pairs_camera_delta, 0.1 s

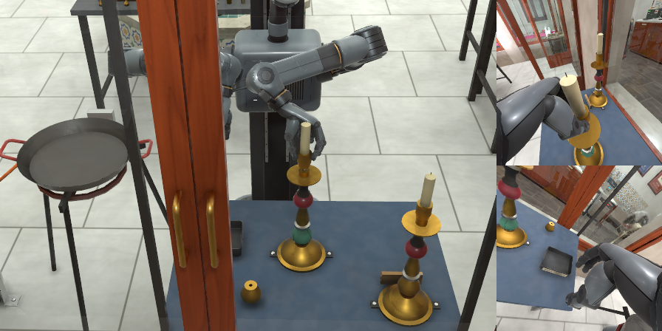R -78 -68 1823, 3 79 61, -34 58 -74, 56, tips 17 11 123, 27 84 125, 6 83 124, -13 40 67. L 143 -28 1572, 1 99 17, -100 1 3, 28, tips 17 -25 123, 26 -69 124, 6 -68 124, -14 -42 57. Base. Camera 1314, -3 -79 -61

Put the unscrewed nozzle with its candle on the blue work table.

R: position x=+0 y=+0 z=+0 grip=-9 thumb thumb_x=+0 thumb_y=+5 thumb_z=+0 index index_x=+0 index_y=-4 index_z=+0 middle middle_x=+0 middle_y=-5 middle_z=+0 ring ring_x=+0 ring_y=+0 ring_z=+0 | L: position x=+0 y=-12 z=-9 rotation rx=+0.1 ry=+2.8 rz=+2.1 grip=-15 thumb thumb_x=+3 thumb_y=-23 thumb_z=-7 index index_x=-1 index_y=+12 index_z=-3 middle middle_x=+0 middle_y=+10 middle_z=-3 ring ring_x=+0 ring_y=+1 ring_z=+0 | base forward=+0 left=+0 turn_left=+0.0
